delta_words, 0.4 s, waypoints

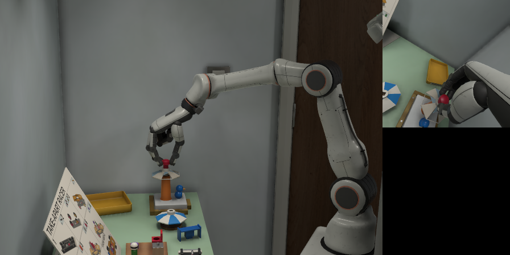R -82 647 1931, 0 100 0, -100 0 7, 19, tips 22 46 176, 34 86 178, 8 86 177, -14 60 80, -31 59 73. Camera 1581, 0 26 96, 100 -1 0

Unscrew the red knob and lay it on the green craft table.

R up 1 tipnear 1 ccw 16 close 15t502528491i497488496m500488495r500500500l501500500
